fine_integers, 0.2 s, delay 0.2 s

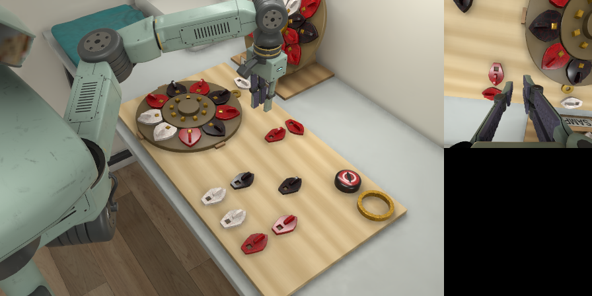R 765 63 91, 0 1 -100, 5 100 1, 19. Base. Camera 95 -487 787, 49 51 -71, 71 -70 -2
76536,6289,9146,-811,-31404,-111,1924,0,0,0

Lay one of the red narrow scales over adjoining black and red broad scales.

76723,570,6743,-2670,-31277,7,1923,-3,-2,-1
